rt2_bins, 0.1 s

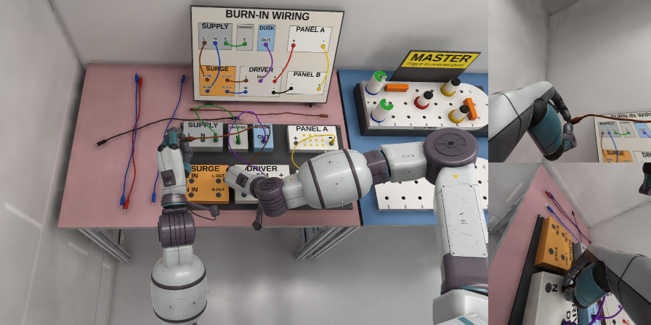R 634 -7 62, 34 -32 -88, 70 71 1, 0, tips 19 46 152, 33 68 153, 8 66 153. L 703 163 304, 84 -37 -41, -52 -27 -81, 0, tips 24 -44 133, 27 -70 135, 9 -56 79. Base. Camera 216 198 1201, 38 -18 -91, -28 -96 7

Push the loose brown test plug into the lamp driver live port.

0 127 128 129 128 128 128 252 128 128 128 128 129 128 128 128 128 128 128 128 128 128 128 255 128 128 128 128 128 128 128 128 128 128 128 128
